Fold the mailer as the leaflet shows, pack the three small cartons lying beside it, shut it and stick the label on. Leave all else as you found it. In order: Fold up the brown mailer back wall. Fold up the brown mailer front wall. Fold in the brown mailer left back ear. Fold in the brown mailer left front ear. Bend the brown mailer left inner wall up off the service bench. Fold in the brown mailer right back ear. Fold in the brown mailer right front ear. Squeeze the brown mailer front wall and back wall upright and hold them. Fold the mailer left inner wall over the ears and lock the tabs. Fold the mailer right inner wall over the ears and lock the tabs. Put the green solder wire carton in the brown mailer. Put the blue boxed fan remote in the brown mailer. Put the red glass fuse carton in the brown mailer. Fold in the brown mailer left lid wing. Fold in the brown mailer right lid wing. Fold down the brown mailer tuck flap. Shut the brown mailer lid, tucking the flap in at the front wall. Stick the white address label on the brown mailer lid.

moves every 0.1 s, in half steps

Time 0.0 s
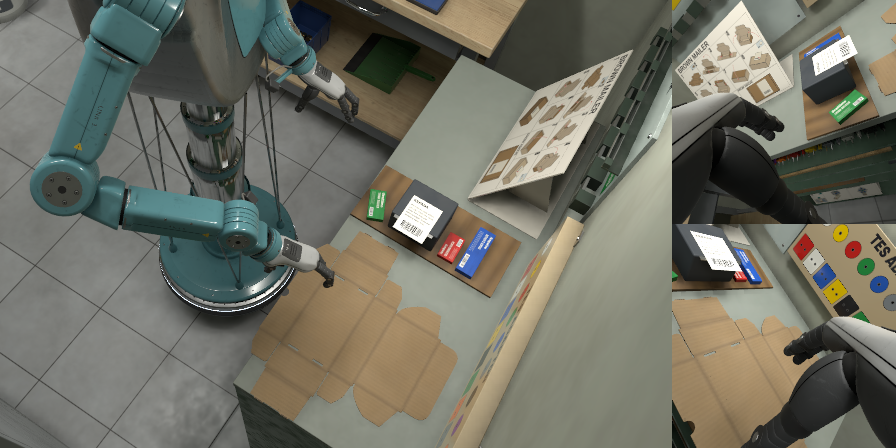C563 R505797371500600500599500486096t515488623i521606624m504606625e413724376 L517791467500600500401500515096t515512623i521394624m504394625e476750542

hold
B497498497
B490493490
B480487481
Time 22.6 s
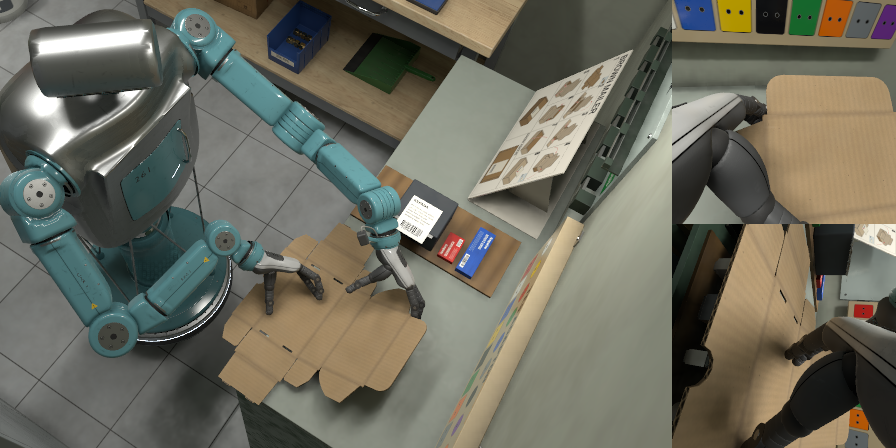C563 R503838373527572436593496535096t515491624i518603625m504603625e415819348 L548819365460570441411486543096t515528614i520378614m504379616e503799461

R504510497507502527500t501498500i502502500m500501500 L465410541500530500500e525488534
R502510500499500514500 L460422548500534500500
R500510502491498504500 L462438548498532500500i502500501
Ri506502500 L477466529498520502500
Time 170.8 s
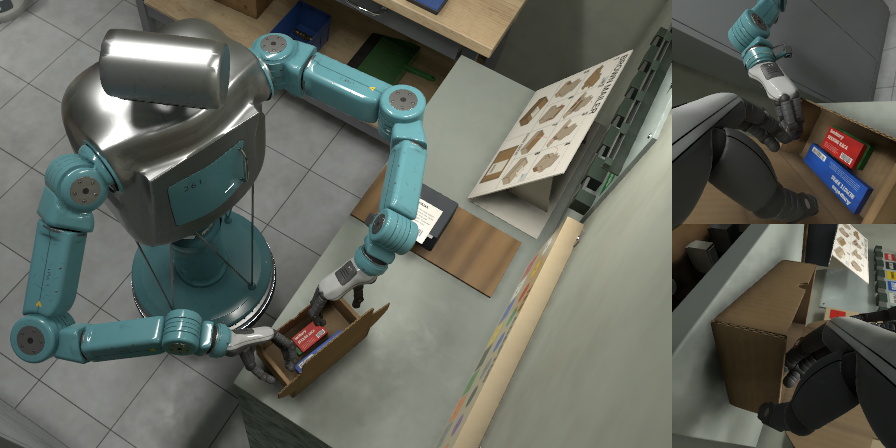C563 R498829330556559442575493566029t515524624i521569626m504569625e384814343 L527803356509595472592503538060t515490624i521415625m504414625e555763446

R518542478 L547454510480526490500t501490500i500508500m500505500
R517536481 L550456505480526490500t500506500i500497500m500501500e506494511
R510522486 L553470490482522491500e497494494
L551486476487516494500m500499500
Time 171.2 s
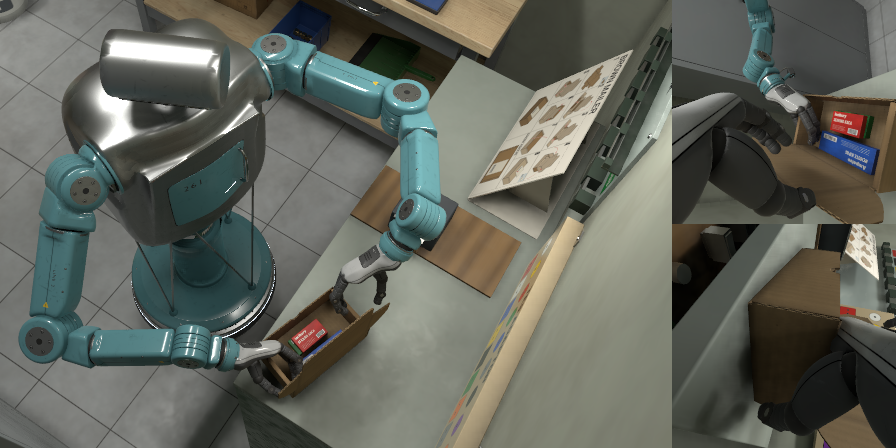C563 R501836326556558442575493566029t515524624i521569626m504569625e387816343 L537795356509590457598501521055t515488625i521418625m504417625e556762448

L531496480m500499500
hold
hold
L500500500
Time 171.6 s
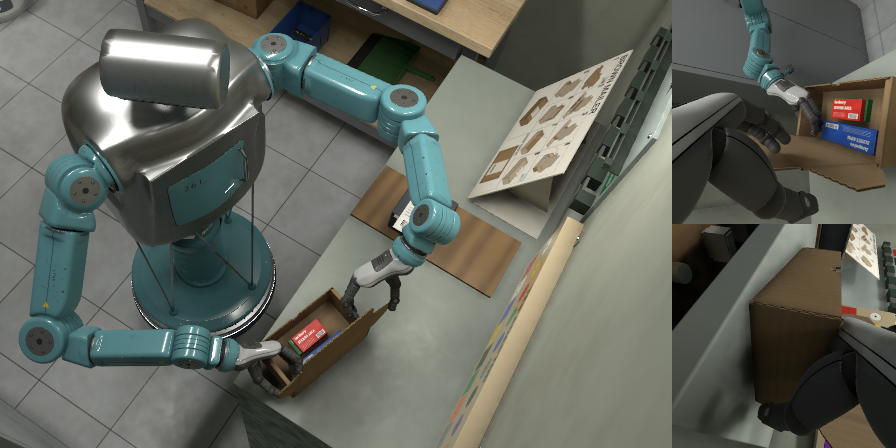C563 R501836326556559442575493565029t515524624i521569626m504569625e387816343 L541794354508588454598500517060t515491625i521416625m504416625e554762445

hold
Rt500505500i500494500m500495500 L500508498
L500522498
R500506500i500494500m500495500 L502532498
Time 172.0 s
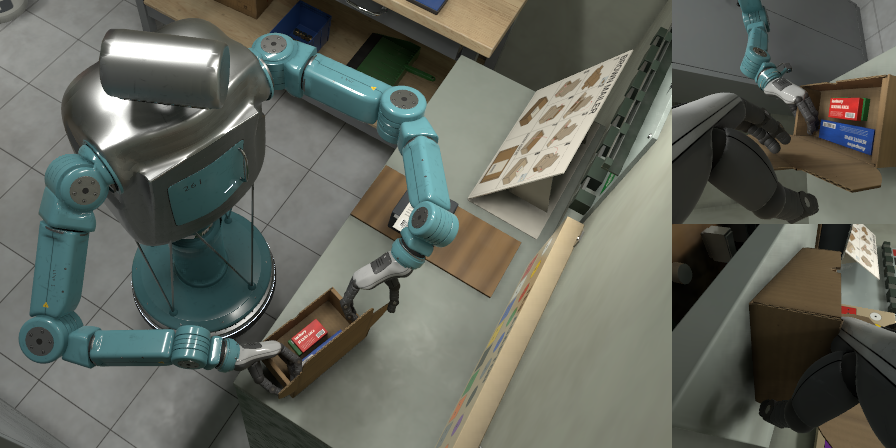C563 R501836326556559442575493565021t515528624i521564626m504565625e387816343 L541797353508588454598500518060t515491625i521416625m504416625e554763445

R500512500t500504500i500494500m500495500 L502534500
R500518500t500504500i500494500m500495500 L502534500
R500522500i500494500m500495500 L502536498
R500526498t500504500i500494500m500495500 L500530498500492500500
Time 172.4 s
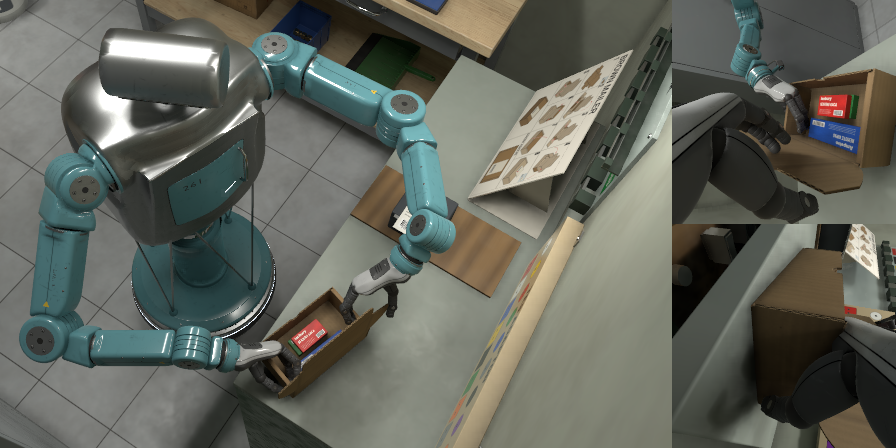C563 R501837326556560443575492565011t515532624i521557626m504559626e387816343 L541804353508588454598500518060t515491625i521416625m504416625e555767446

R500530498t500504500i500494500m500495500 L496518503500478500500e515496526
R500532498t500504500i500494499m500495499 L493506507500468500500
Rt500499500i500498499m500494500 L491502508500464500500
Rt500503499i500496498m500499499 L489504506500464500500
